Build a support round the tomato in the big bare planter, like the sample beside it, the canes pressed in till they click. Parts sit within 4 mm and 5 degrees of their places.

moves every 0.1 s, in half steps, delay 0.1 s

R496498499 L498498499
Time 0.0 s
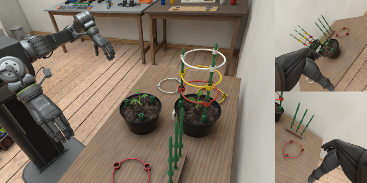C539 R429599338500600500577500437081t513490603i518589604m503590605r489590602l476588586e341547322 L442606462500600500423500563080t513510603i518411604m503410605r489410602l476412586e384596531

Rt506503501i500503499m500501500
Rt531522501i501508497m500508499r500503499
Rt549548489i503521488m500521494r499511496l498504498
Rt543570472i504527481m500528489r497524487l495508494
Rt511576460i504523481m500526486r496526483l492513488
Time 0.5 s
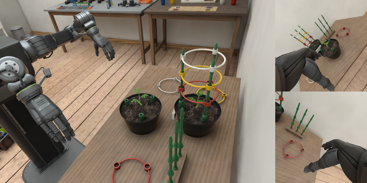C539 R429599338500600500577500437077t542508604i519597601m503598604r489594601l476588585e341547322 L442606462500600500423500563080t513510603i518411604m503410605r489410602l476412586e385596531

Rt489555468i502514486m500519486l492512488
Ri501504496m500508493r499507493l495506494
Ri500499501m501502498l497503497
Ri499483510m501490507r500496503l499503497
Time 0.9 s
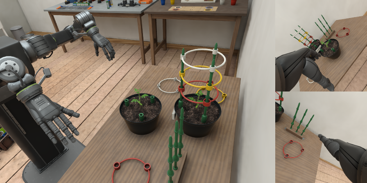C539 R429599338500600500578500437027t554583564i522619584m503626588r486619585l468599576e341547322 L442606462500600500423500563080t513510603i518411604m503410605r489410602l476412586e385596531

Rt502498502i498464511m501470512r501481511l501494503
Rt501497503i498456502m500454507r502462510l504476508
Ri498467494m500459500r503457503l505463504
Rt501498502m500474493r502468495l504468497
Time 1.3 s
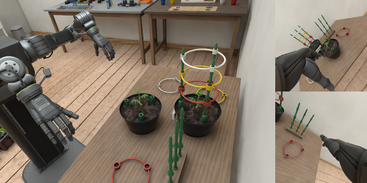C539 R429599338500600500578500437000t552583565i520584595m504597600r487599595l469591581e341547322 L442606462500600500423500563080t513510603i518411604m503410605r489410602l476412586e385596531

Rt502499500i500494497l502482495
Rt502499500i500498499r500494496
Rt502498500r500497498l501497498
Rt502498501 B501503500
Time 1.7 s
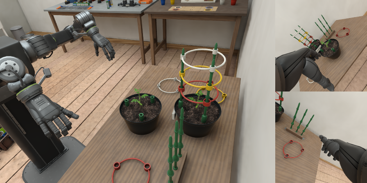C539 R429599338500600500578500437000t553582566i519568588m504571593r489568590l473560579e341547322 L442606462500600500423500563080t513510603i518411604m503410605r489410602l476412586e385596531

Rt501499500 B502510500
R499500502 L498500501 B504520500
B507530500
B509539500
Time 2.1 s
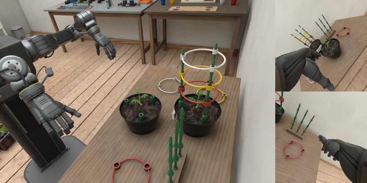C539 R431599340500600500578500437000t554580567i519567588m504571593r489566589l474558577e344547325 L444606463500600500423500563080t513510603i518411604m503410605r489410602l476412586e388596533

B511547499
B512553499
B514557500
B514560500
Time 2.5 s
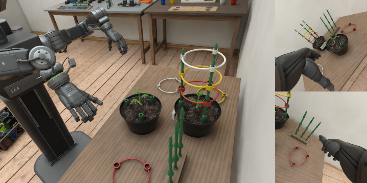C539 R447600352500600500577500437000t554581567i519567588m504571593r489566589l474558577e360547337 L460606476500600500423500563080t513510603i518411604m503410605r489410602l476412586e403596545

B514562500
B514561499
B514559499
B513554500
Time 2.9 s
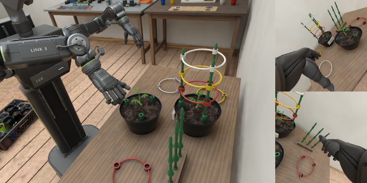C539 R469599369500600500577500437000t554581567i519567588m504571593r489566589l474558577e380547353 L481606492500600500423500563080t513510603i518411604m503410605r489410602l476412586e424596561

B511549500
B509542500
B507533499
B506524500
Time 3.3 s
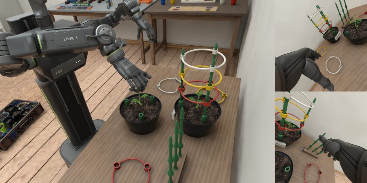C539 R484600381500600500577500437000t554580567i519567588m504571593r489566589l474558577e397547366 L497607504500600500423500564080t513510603i518411604m503410605r489410602l476412586e441596574

B504514500
hold
hold
hold
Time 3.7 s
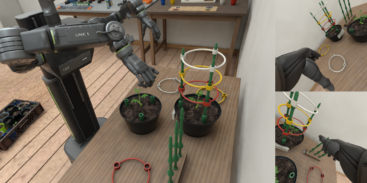C539 R492600386500600500577500437000t554580567i519567588m504571593r489566589l474558577e403547370 L505607509500600500423500564080t513510603i518411604m503410605r489410602l476412586e447596579

hold
hold
hold
hold
